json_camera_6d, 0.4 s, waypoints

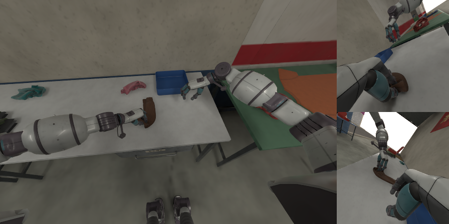R 139 -101 765, -25 57 78, -97 -15 -20, 37, tips 22 29 153, 30 86 155, 6 87 154. L -170 62 761, 19 40 90, -64 74 -19, 4, tips 22 -43 154, 31 -68 156, 5 -68 155. Base. Head -6 54. Camera 1485, 0 -58 -81
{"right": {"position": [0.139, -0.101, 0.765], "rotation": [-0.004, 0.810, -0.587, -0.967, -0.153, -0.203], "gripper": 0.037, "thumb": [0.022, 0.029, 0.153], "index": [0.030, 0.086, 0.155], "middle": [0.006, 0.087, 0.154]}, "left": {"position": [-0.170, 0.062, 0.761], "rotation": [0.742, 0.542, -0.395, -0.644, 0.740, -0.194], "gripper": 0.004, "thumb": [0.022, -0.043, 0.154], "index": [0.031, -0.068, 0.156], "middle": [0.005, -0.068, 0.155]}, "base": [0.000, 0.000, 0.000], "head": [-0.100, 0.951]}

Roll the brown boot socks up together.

{"right": {"position": [0.139, -0.101, 0.765], "rotation": [-0.005, 0.810, -0.587, -0.967, -0.153, -0.204], "gripper": 0.037, "thumb": [0.022, 0.029, 0.153], "index": [0.030, 0.087, 0.155], "middle": [0.006, 0.087, 0.154]}, "left": {"position": [-0.166, 0.050, 0.754], "rotation": [0.775, 0.510, -0.372, -0.630, 0.669, -0.395], "gripper": 0.000, "thumb": [0.026, -0.082, 0.136], "index": [0.028, -0.038, 0.142], "middle": [0.007, -0.054, 0.148]}, "base": [0.000, 0.000, 0.000], "head": [-0.097, 0.949]}
